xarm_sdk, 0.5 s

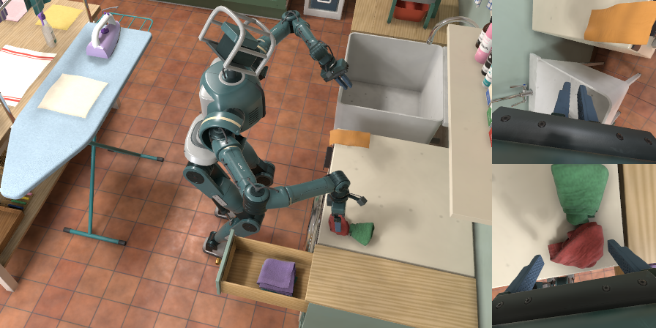R 530 -329 904, 18 -1 -98, 0 -100 1, 110. L 475 252 1029, 70 -3 -72, -72 2 -70, 14. Base. Camera 399 -1351 2458, -14 60 -79, 97 23 0
right.set_servo_cartesian([529.5, -329.2, 903.8, 179.4, -10.2, 0.1])
right.set_gripper_position(849)
left.set_servo_cartesian([474.8, 251.7, 1029.4, -135.8, -0.5, -92.3])
left.set_gripper_position(105)
base.move(0.0, 0.0, 0.0)

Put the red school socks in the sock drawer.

right.set_servo_cartesian([528.3, -330.8, 887.4, 179.9, -10.1, 0.1])
base.move(0.1, 0.0, 0.0)
